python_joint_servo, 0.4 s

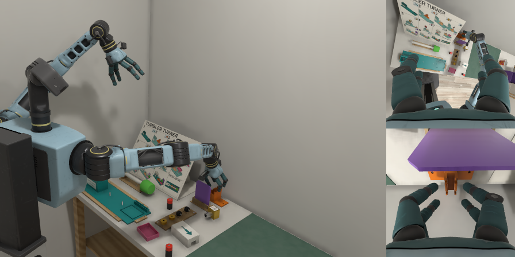R joints 92 43 -118 50 98 -51 -63, 661 -440 869, 36 -12 -93, 31 95 0, 43, tips 19 -30 131, 19 30 131, -19 30 131, -19 -30 131. L joints 128 0 -61 54 -82 104 -25, 455 -69 1367, 35 -36 -87, -7 -93 36, 112, tips 19 66 131, 19 -66 131, -19 -66 131, -19 66 131. Torso joints 683. Base. Camera -724 -929 1697, 85 39 -35, 44 -90 7
right.servo_j([1.608, 0.753, -2.057, 0.879, 1.718, -0.883, -1.099])
right.gripper.move(0.043)
right.move_thumb(0.019, -0.030, 0.131)
right.move_index(0.019, 0.030, 0.131)
right.move_middle(-0.019, 0.030, 0.131)
right.move_ring(-0.019, -0.030, 0.131)
left.servo_j([2.228, 0.002, -1.071, 0.939, -1.437, 1.816, -0.432])
left.gripper.move(0.112)
left.move_thumb(0.019, 0.066, 0.131)
left.move_index(0.019, -0.066, 0.131)
left.move_middle(-0.019, -0.066, 0.131)
left.move_ring(-0.019, 0.066, 0.131)
torso.move(0.683)
base.move(0.000, 0.000, 0.000)

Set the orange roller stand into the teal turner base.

right.servo_j([1.571, 0.732, -2.047, 0.839, 1.726, -0.864, -1.115])
right.gripper.move(0.044)
right.move_index(0.019, 0.030, 0.132)
right.move_middle(-0.019, 0.030, 0.132)
right.move_ring(-0.019, -0.030, 0.132)
left.servo_j([2.228, 0.001, -1.071, 0.937, -1.437, 1.816, -0.433])
